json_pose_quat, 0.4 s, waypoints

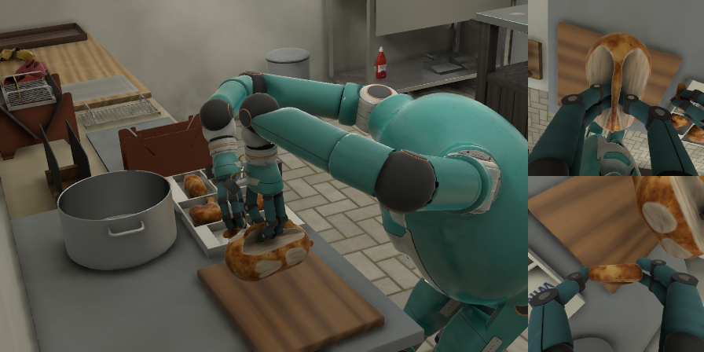R 504 41 119, -4 54 -84, 33 80 50, 63, tips 0 -44 145, 12 36 146, -12 36 146. L 478 193 173, 3 1 -100, 43 -90 1, 0, tips 0 6 144, 12 -6 146, -12 -9 146. Base. Camera 683 1290 804, -17 -89 -42, -97 22 -6
{"right": {"position": [0.504, 0.041, 0.119], "rotation": [0.066, -0.153, -0.948, -0.273], "gripper": 0.063, "thumb": [0.000, -0.044, 0.145], "index": [0.012, 0.036, 0.146], "middle": [-0.012, 0.036, 0.146]}, "left": {"position": [0.478, 0.193, 0.173], "rotation": [0.001, -0.976, -0.218, -0.015], "gripper": 0.000, "thumb": [0.000, 0.006, 0.144], "index": [0.012, -0.006, 0.146], "middle": [-0.012, -0.009, 0.146]}, "base": [0.000, 0.000, 0.000]}

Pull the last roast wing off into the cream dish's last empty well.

{"right": {"position": [0.504, -0.025, 0.121], "rotation": [0.009, 0.024, -0.990, -0.140], "gripper": 0.048, "thumb": [0.000, -0.011, 0.137], "index": [0.012, 0.009, 0.139], "middle": [-0.012, 0.009, 0.139]}, "left": {"position": [0.552, 0.158, 0.225], "rotation": [0.003, -0.975, -0.222, -0.003], "thumb": [0.000, -0.020, 0.127], "index": [0.012, 0.016, 0.133], "middle": [-0.012, 0.014, 0.134]}}
